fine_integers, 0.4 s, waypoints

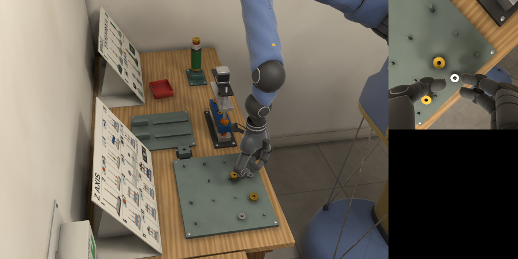R 632 58 36, -1 0 -100, -78 -63 0, 26, tips 0 -25 159, 15 24 160, -15 24 160. Base. Camera 961 933 976, -12 -76 -64, -99 16 0
63233,5768,3632,28351,-13527,-95,2640,0,-2527,15882,1517,2364,15981,-1517,2362,16021,0,0,0

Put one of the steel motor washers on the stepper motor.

63201,5571,832,28360,-13532,-82,2700,0,-2512,15880,1517,2347,16072,-1517,2393,16035,4,0,-3
